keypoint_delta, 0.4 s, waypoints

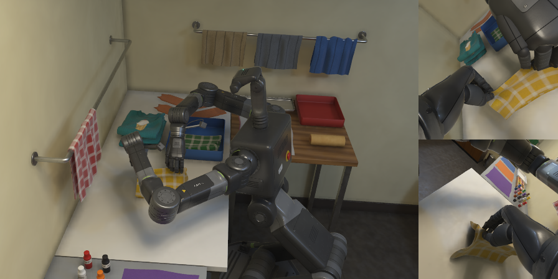R -72 1123 1473, 0 100 0, -3 0 -100, 0, tips 15 38 124, 23 53 126, 5 51 127, -13 48 122, -28 49 109. L -224 1124 1476, 0 100 0, -3 0 -100, 0, tips 14 -38 125, 17 -52 126, 4 -50 125, -12 -47 121, -28 -49 109. Base. Camera 1246, 2 55 83, 100 -4 0

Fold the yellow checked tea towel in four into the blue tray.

R517435529501501501501501501t502523491i497486494m500491495r500499500l500500500 L515434531500500500500500500t504473489i502516493m501506497r500500500l500500500 B500500500
